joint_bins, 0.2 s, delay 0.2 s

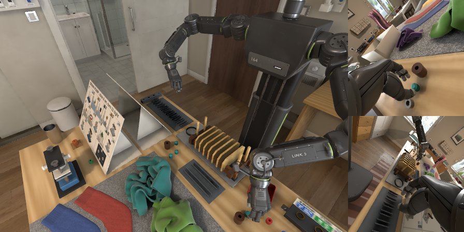R joints 54 84 -74 108 117 -55 -70, 370 -328 186, 0 0 -100, 21 98 0, 20, tips 12 23 105, 20 55 106, 6 56 105, -8 34 56, -18 33 50. L joints 51 44 -81 81 25 -71 101, 538 308 41, 1 0 -100, -69 -72 -1, 28, tips 13 -19 105, 20 -59 106, 6 -60 105, -9 -34 55, -18 -32 50. Torso joints 817. Base. Camera 917 368 734, -46 -61 -65, -79 61 -2

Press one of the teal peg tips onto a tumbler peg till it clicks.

128 128 128 128 128 128 128 64 128 128 128 128 128 128 128 128 128 128 128 128 128 128 128 128 127 128 127 128 129 128 89 128 128 128 128 128 128 128 128 128 128 128 128 128 128 128 128 128 128 128
